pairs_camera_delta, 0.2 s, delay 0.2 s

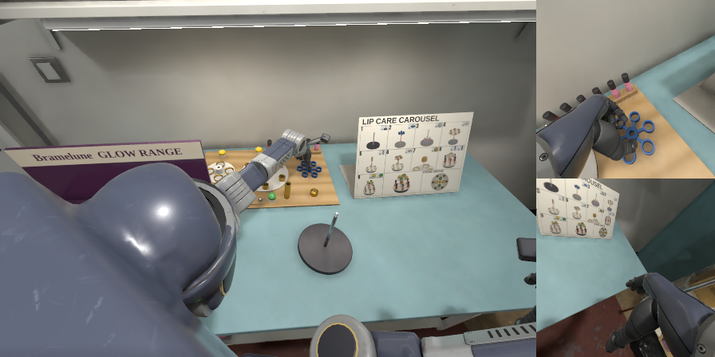R 420 207 370, 0 70 71, 77 -45 44, 96, tips 15 -12 123, 21 106 124, 4 106 125, -13 107 122, -28 104 102. L 171 -63 951, 34 68 65, -6 71 -70, 21, tips 15 -22 124, 15 -72 125, 6 -43 75, -10 -40 66, -21 -39 59. Base. Head 51 46. Camera 685, 0 -70 -72

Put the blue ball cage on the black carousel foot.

R: position x=+0 y=+0 z=+0 rotation rx=+0.1 ry=+0.0 rz=+0.0 | L: position x=+1 y=-2 z=+1 rotation rx=+0.4 ry=-0.1 rz=-0.3 grip=+1 thumb thumb_x=+0 thumb_y=+0 thumb_z=+0 index index_x=+1 index_y=+0 index_z=+0 middle middle_x=+0 middle_y=+0 middle_z=-1 ring ring_x=+0 ring_y=+0 ring_z=+0 little little_x=+0 little_y=+0 little_z=+0 | base forward=+0 left=+0 turn_left=+0.0
